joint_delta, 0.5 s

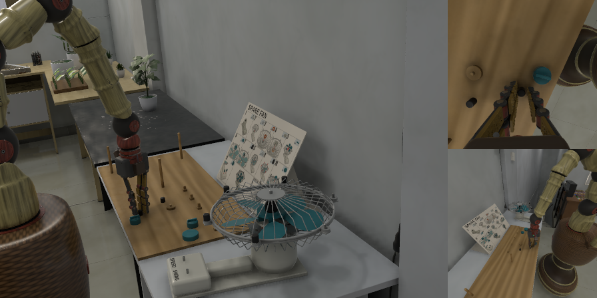R joints -30 6 47 107 1 19 95, 386 204 765, 0 0 -100, -91 -41 0, 19. Torso joints 169. Base. Camera 207 -1337 1476, 28 90 -33, 94 -32 -8

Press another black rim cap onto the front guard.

R500500500500500500500481 B500500500
